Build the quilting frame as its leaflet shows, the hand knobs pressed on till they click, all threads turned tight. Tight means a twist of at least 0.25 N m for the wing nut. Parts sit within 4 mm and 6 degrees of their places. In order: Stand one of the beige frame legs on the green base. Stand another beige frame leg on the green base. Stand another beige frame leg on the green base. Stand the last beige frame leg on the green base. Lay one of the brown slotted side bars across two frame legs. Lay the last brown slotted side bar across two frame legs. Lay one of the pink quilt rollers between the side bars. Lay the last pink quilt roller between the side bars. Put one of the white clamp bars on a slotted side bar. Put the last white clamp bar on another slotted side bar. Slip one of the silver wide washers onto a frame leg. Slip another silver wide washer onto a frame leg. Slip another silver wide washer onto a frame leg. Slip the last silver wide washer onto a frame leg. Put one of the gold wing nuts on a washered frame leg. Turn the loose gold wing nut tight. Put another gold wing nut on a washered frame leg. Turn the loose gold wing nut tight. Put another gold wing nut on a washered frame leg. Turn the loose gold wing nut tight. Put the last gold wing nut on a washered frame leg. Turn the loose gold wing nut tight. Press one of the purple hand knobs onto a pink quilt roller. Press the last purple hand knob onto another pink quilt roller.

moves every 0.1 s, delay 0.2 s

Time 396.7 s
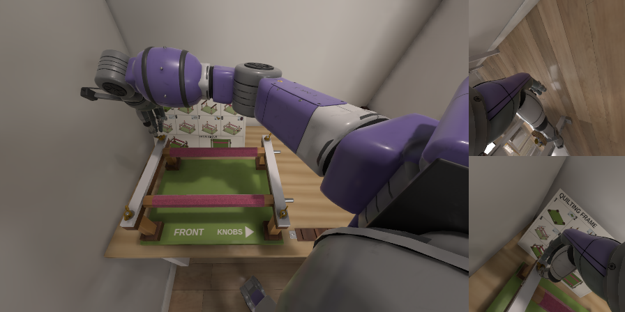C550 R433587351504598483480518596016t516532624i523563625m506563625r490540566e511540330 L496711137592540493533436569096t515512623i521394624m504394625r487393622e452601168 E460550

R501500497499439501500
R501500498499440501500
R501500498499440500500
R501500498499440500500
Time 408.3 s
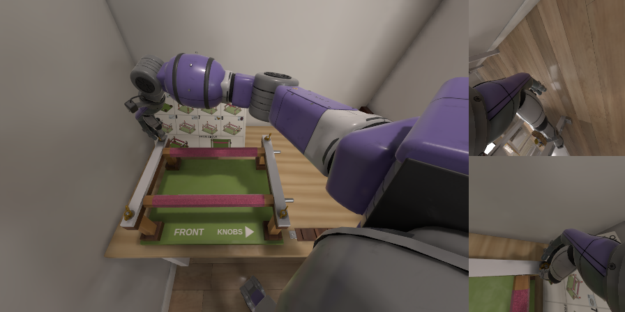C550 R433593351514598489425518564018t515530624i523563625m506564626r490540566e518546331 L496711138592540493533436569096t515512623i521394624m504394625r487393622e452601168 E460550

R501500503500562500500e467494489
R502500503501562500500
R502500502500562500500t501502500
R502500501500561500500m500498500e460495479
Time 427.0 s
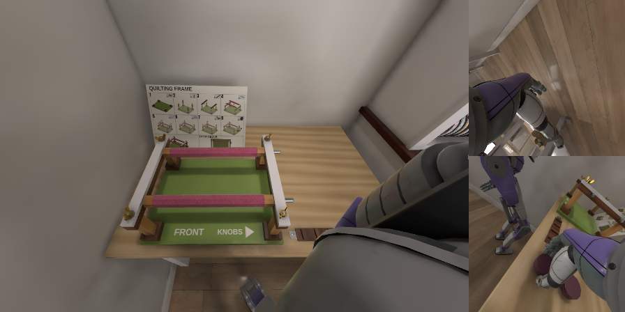C550 R614636284500600500400500500046t515516624i523578626m506576626r490540566e616532248 L496710137592540493533436569096t515512623i521394624m504394625r487393622e452601168 E460550

Rt500499500i500498500m500500499
Rt501516497i500493498m500493497r500500499
Rt502532492i499486497m499486495r500500497
Rt504543485i498480495m499480493
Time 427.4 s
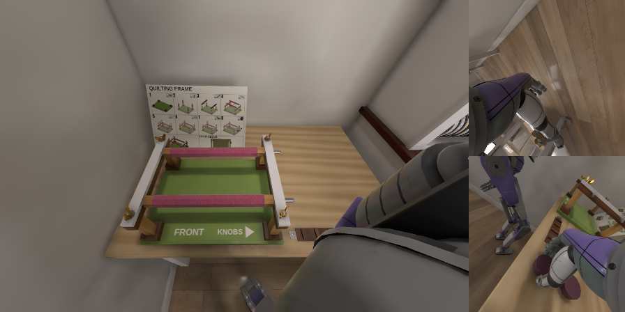C550 R614636284500600500400500500042t515516624i524574625m507573625r490540566e616532248 L496711137592540493533436569096t515512623i521394624m504394625r487393622e452601168 E460550

Ri498480494r500500497
Rt504542485i497477494m499478492r500500497
Rr500500497
R499498500t504542484r500500497
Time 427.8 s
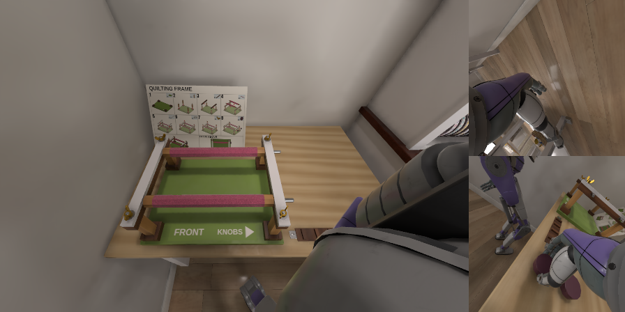C550 R614636284500600500400500500039t515519624i524574625m506572625r490540562e616532248 L496711137592540493533436569096t515512623i521394624m504394625r487393622e452601168 E460550

R496488504
R491477509r500501497
R480473520e500476507
R470474530500501501500e500478514
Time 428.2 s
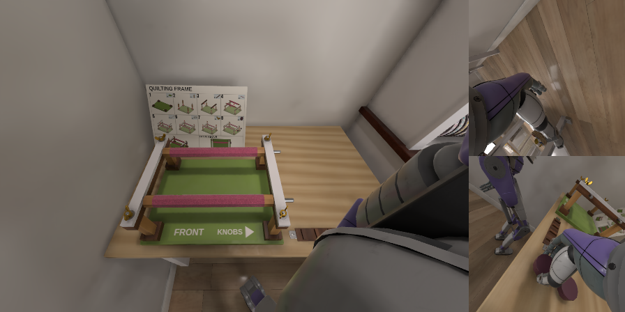C550 R613633285501600500400501499038t515519624i523573625m505571625r490540559e616530247 L496711137592540493533436569096t515512623i521394624m504394625r487393622e452601168 E460550

R464476536m501480492r500501499e500481518
R465477536e500484518
R464477536501501500500e499485520
R465477536r500501499e498486521
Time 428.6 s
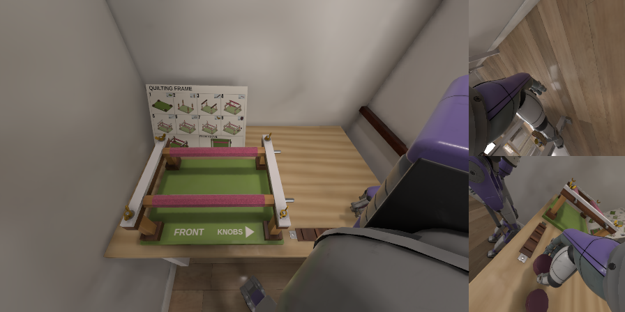C550 R601622297500600500400500500038t515519624i523573626m506571625r490542557e616521252 L496710137592540493533436569096t515512623i521394624m504394625r487393622e452601168 E460550

R464476536500501501500
R463476536500501501500
R463476534500502500500
R463476533
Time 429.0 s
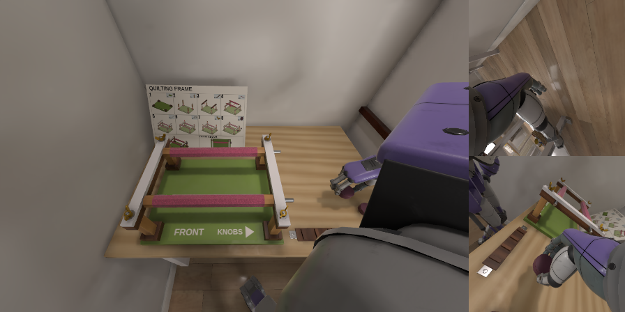C550 R584611314500600500400500502038t515519624i523573626m507571625r490543556e615514263 L496710137592540493533436569096t515512623i521394624m504394625r487393622e452601168 E460550

R464476532501501501500
R463476532501501501500
R462475532500502501500
R462475531500502500500
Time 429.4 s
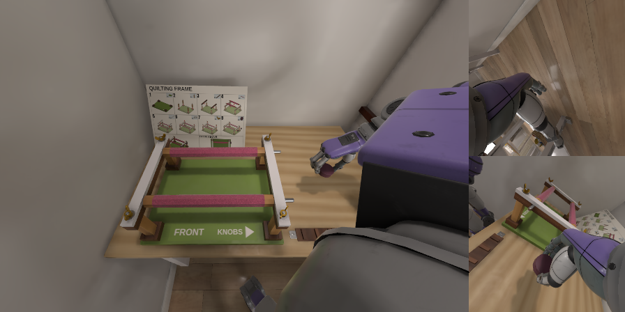C550 R571602325500600500400500503038t515519624i523573626m507571625r490543556e614512271 L496710137592540493533436569096t515512623i521394624m504394625r487393622e452601168 E460550

R461474530500502500500
R461474528
R460473528501502501500
R460474528501502501500
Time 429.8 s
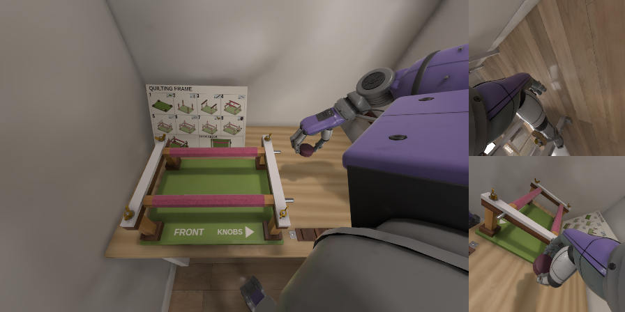C550 R555592338500600499400501506038t515519624i523573626m507571625r490543556e611511281 L496710137592540493533436569096t515512623i521394624m504394625r487393622e452601168 E460550

R460474528500502500500
R460474527500502500500
R458474526500503500500
R457477522501504500500
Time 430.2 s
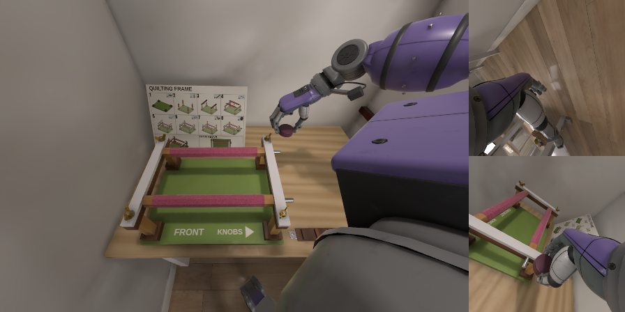C550 R536579351500600500400500509038t515519624i523573626m507571625r490543556e605515296 L496710137592540493533436569096t515512623i521394624m504394625r487393622e452601168 E460550

R453485513501507500500
R452496501500511501500
R454510486500514501500
R460520474501515500500
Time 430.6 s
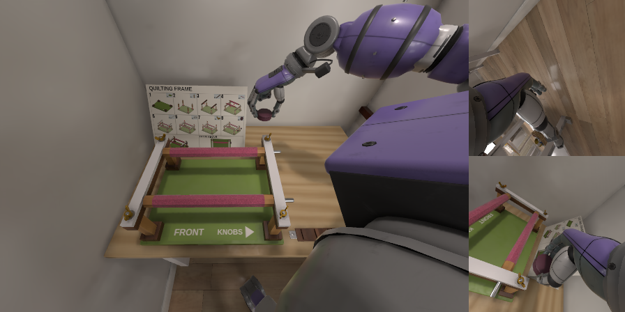C550 R520573357501600500401501516038t515519624i523573626m507571625r490543556e600521305 L496710137592540493533436569096t515512623i521394624m504394625r487393622e452601168 E460550

R460522466501516500500
R459516466500517501500
R455506471500518501500
R452496476500518500500
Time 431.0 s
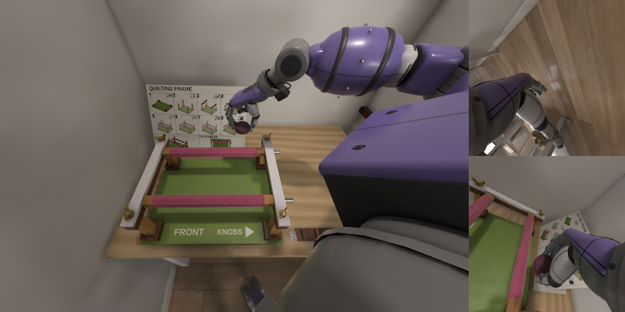C550 R503580347501600500407501537038t515519624i523573626m507571625r490543556e595527311 L496711138592540493533436569096t515512623i521394624m504394625r487393622e452601168 E460550

R449488479500518500500
R450483483500517501500
R451481484501516501500
R453482484500515500500
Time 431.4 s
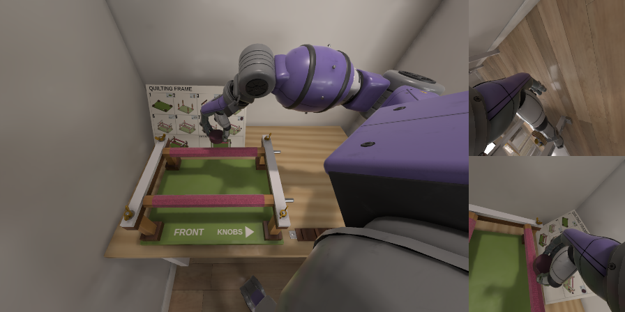C550 R483578337500600500419500559038t515519624i523573626m507571625r490543556e580542322 L496710137592540492533436569096t515512623i521394624m504394625r487393622e452601168 E460550

R460485486500513499500e436508515
R469489490500510499500
R484493494501506500500t505542484m499480493
R495498498
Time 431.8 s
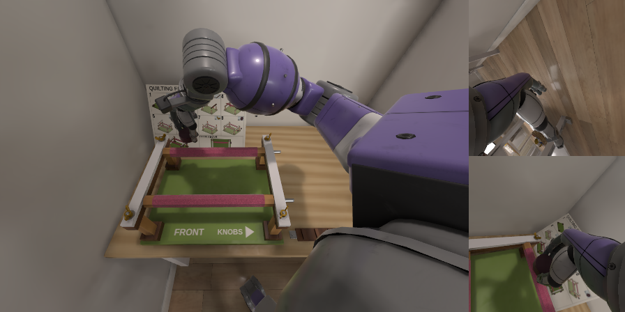C550 R465571331500600500433500574038t515519624i523573626m507571625r490543556e553551331 L496711138592540493533436569096t515512623i521394624m504394625r487393622e452601168 E460550

R500500500
hold
hold
hold
hold
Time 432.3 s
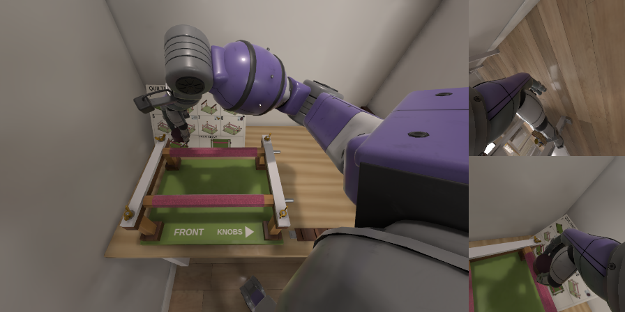C550 R462570330500600501436499577038t515519624i523573626m506572626r490543556e545551332 L496711138592540493533436569096t515512623i521394624m504394625r487393622e452601168 E460550

Re503492502
R500500501e506484504
R501499502e507483504
R501500501499500500500e504490502
hold
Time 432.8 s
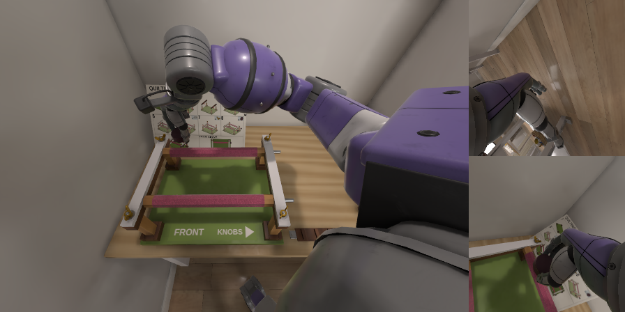C550 R462570330500600501436499577038t515519624i523573626m506572626r490543556e546548333 L496711137592540493533436569096t515512623i521394624m504394625r487393622e452601168 E460550

hold
hold
Re497509498
Re492520495
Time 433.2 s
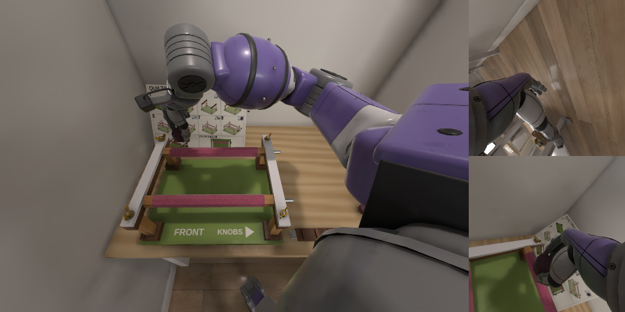C550 R463570330500600500436500577038t515519624i523573626m506572626r490543556e548545333 L496710137592540493533436569096t515512623i521394624m504394625r487393622e452601168 E460550

Re490526493
Re488528492
Re487528491
Re488524491
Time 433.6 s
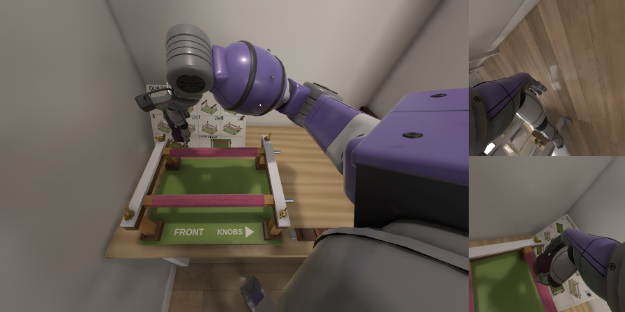C550 R462570330500600500436500576038t515519624i523573626m506572626r490543556e544555331 L496711138592540493533436569096t515512623i521394624m504394625r487393622e452601168 E460550

hold
hold
hold
hold
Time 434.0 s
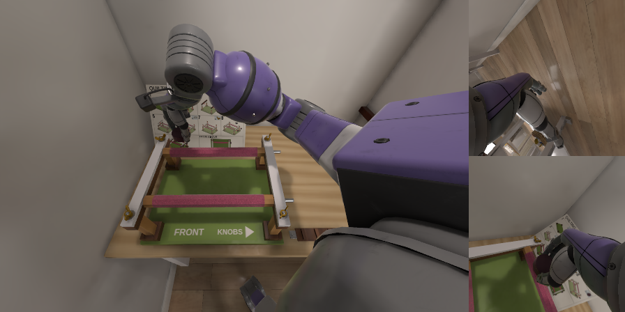C550 R463571331500600500436500577038t515519624i523573626m506572626r490543556e541561328 L496711138592540493533436569096t515512623i521394624m504394625r487393622e452601168 E460550

R506491503499501502500e508492503
R514484507498502504500e521485505
R531490516495505510500e551489498
R545502523492507514500e578494485
R549508524492508515500
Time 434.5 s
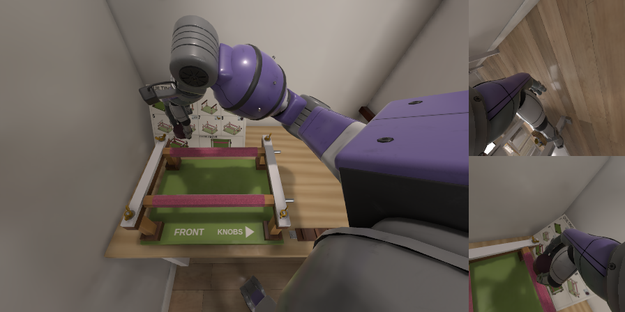C550 R465567332497600499437499577038t515519624i523573626m506572626r490543556e545558329 L496711137592540493533436569096t515512623i521394624m504394625r487393622e452601168 E460550

R543506519493507513500
R537507516494506511500
R531505513495506510500e560444473
R522504506496504508500e543419479
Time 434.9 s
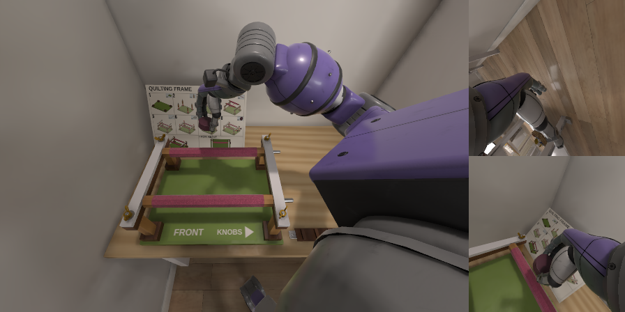C550 R484569341475596489446496584038t515519624i523573626m506572626r490543556e583550318 L496711137592540493533436569096t515512623i521394624m504394625r487393622e452601168 E460550

R518503502497503507500e526403479
R519502503497503507500e515416477
R519504502496503507500e507443479
R520503503496504507500
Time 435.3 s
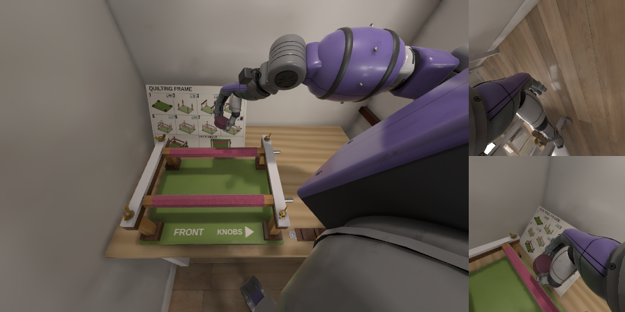C550 R493571343464592486452495587038t515519624i523573626m506572626r490543556e595516309 L496711137592540493533436569096t515512623i521394624m504394625r487393622e452601168 E460550

R524504501495505508500
R534506494493506512500
R544508485491508516500
R547508474491509518500
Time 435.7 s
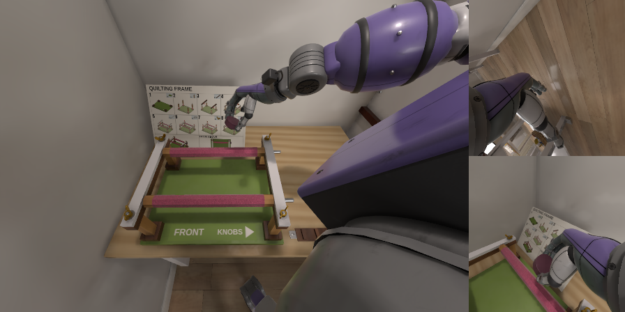C550 R500572344455588483456495590038t515519624i523573626m506572626r490543556e597505303 L496711137592540493533436569096t515512623i521394624m504394625r487393622e452601168 E460550

R544509466491509518500
R542510459490509518500
R541510454489509517500
R540510453490509517500
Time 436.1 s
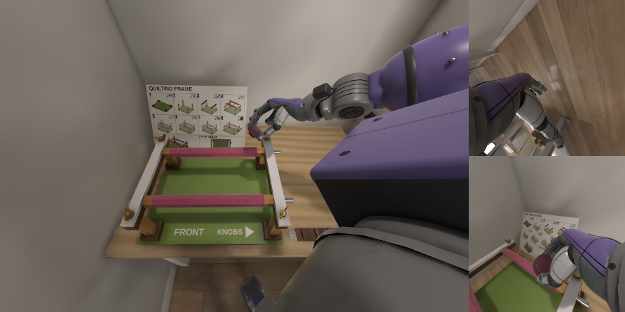C550 R519574333430569480470498595038t515519624i523573626m506572626r490543556e608499279 L496711137592540493533436569096t515512623i521394624m504394625r487393622e452601168 E460550

R540510453490509517500
R542511452489509518500
R541512453489508518500e501500496
R537522457489509520500e509522505
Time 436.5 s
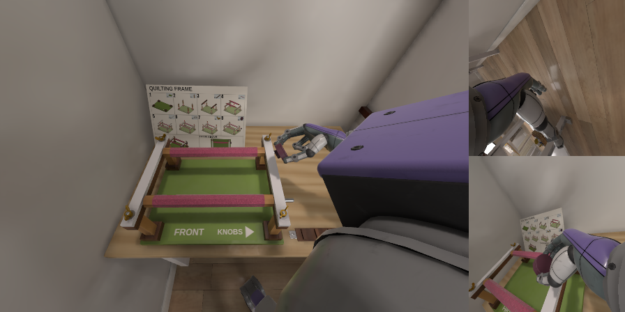C550 R535577314413546484484505599038t515519624i523573626m506572626r490543556e608494268 L496711138592540493533436569096t515512623i521394624m504394625r487393622e452601168 E460550

R530537464488509521500e516548518
R519541476489507518500e506555552
R508534489493504511500e490549574
R501528497495503506500e481545570
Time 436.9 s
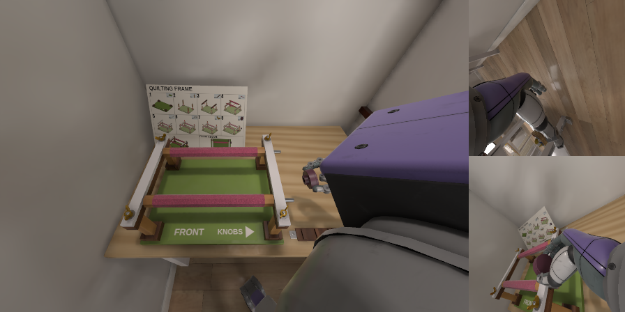C550 R549586298402516492495517598038t515519624i523573626m506572626r490543556e612509276 L496711138592540493533436569096t515512623i521394624m504394625r487393622e452601169 E460550

R499525499496503505500e480545553
R499525498496502506500e479546542
R495522499497502505500e481541531
R488518499497502504500
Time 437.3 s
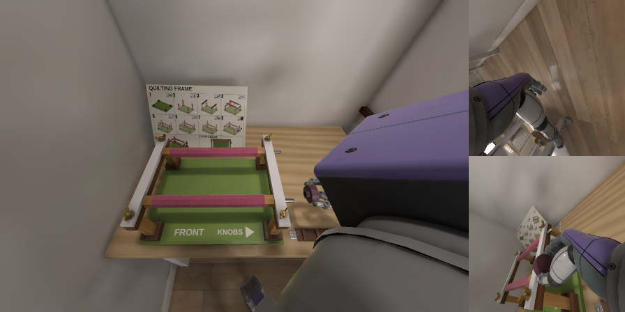C550 R551596296400505497498523597038t515519624i523573626m506572626r490543556e604527300 L496711138592540493533436569096t515512623i521394624m504394625r487393622e452601168 E460550

R489511499
R494505499499500501500
hold
R500501500500500500500
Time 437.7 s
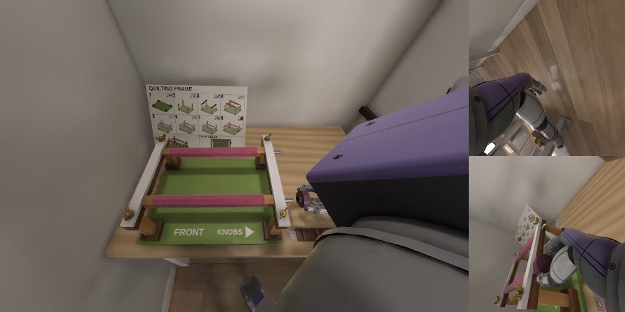C550 R547602296400500499499526597038t515519624i523573626m506572626r490543556e600536305 L496710137592540492533436569096t515512623i521394624m504394625r487393622e452601168 E460550

hold
hold
hold
R497501499500501499500
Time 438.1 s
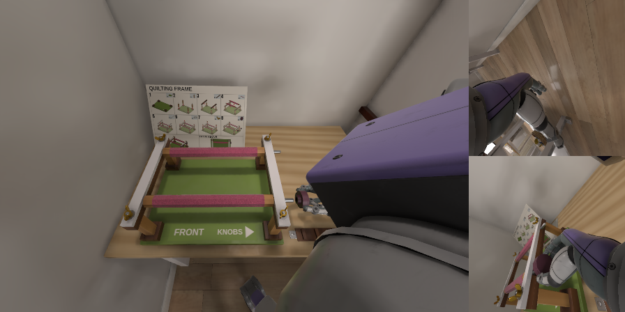C550 R547602296400500499499526597038t515519624i523573626m506572626r490543556e600536305 L496710137592540493533436569096t515512623i521394624m504394625r487393622e452601168 E460550

R494502498500502499500
R492501498
R492500499
R493500500
R493500500
